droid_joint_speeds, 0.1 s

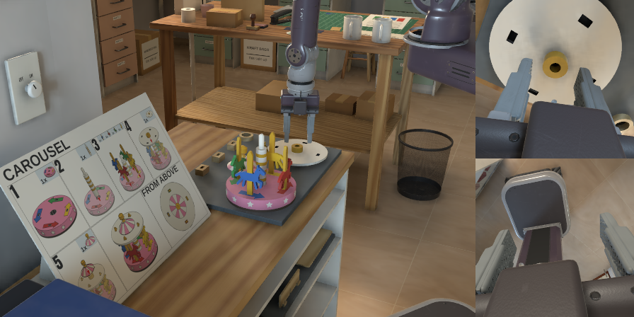R joints -6 14 32 125 0 9 6, 311 -160 988, 0 0 -100, 0 -100 0, 94. L joints 24 45 43 89 1 3 123, 358 321 826, 1 0 -100, 53 85 1, 48. Torso joints 812. Base. Camera -825 1118 1422, 80 -42 -42, -47 -88 -1

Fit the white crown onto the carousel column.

[0.00, 0.00, 0.00, 0.00, 0.00, 0.00, 0.00, 0.00, 0.01, 0.24, 0.01, -0.19, 0.04, -0.05, -0.05, 0.49, 0.000, 0.000, 0.000, 0.00]
